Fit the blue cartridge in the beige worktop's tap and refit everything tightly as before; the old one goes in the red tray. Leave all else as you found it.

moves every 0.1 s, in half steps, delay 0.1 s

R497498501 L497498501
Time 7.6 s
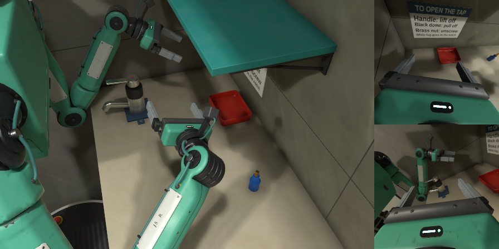C546 R487639398467507594590533529110e453676281 L491646474587549501501500400110e392694453

B496497501
B486491503
B473482507
B462474510
B455469511
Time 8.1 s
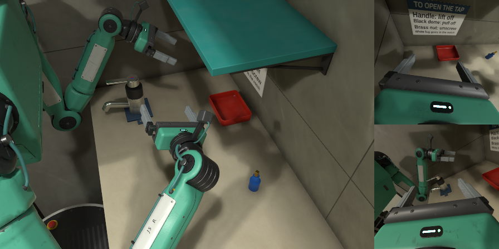C546 R481639393466507594589533530110e450676277 L484647470587549502502499400110e387694448

B453469511
B458472511
B466477509
R504502506 L504504506 B478485506
hold
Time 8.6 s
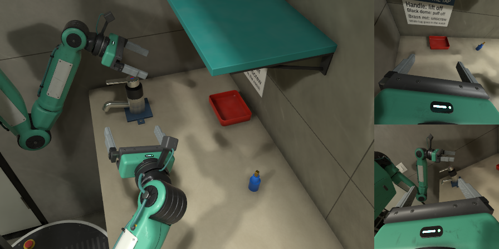C546 R464639375462507592588533534110e437676259 L464646452587549505506500400110e368694427

hold
hold
hold
hold
hold
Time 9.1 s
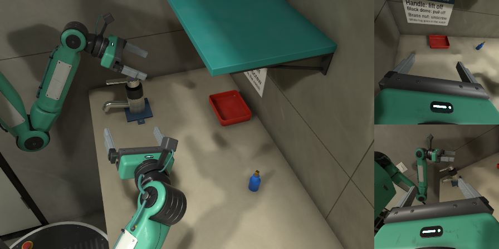C546 R464639376462507592588533534110e436676257 L464647452587550505506500400110e366694425

hold
hold
hold
hold
hold
R498494499 L498494499
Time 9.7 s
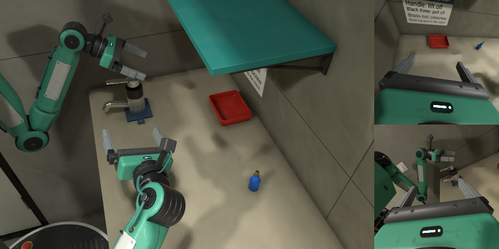C546 R464639375462507592588533534110e436676257 L464646452587549505506500400110e366694425

R498482499e502484501 L497482501e502484501
R497466501e499466502 L497466501e500466500
R497452501e502454501 L497452501e502454501
R496444500e506452502 L496444498e511452505
R498446499e506454502 L498448499e511454505
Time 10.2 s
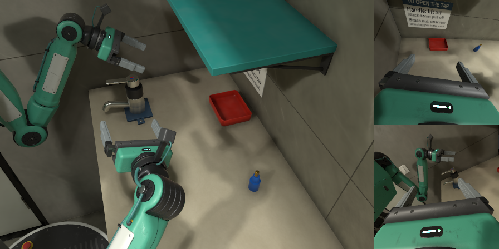C546 R464632375462507592588533534110e436670257 L464640452587549505506500400110e367688425

R498454499e502456501 L500454500e504456502
R497458501e500458500 L497456501e500456500
R497456501e501458503 L496454500e502458501
R497454501e501458503 L497454501e502458501
R498456499e499458502 L498458499e500456500
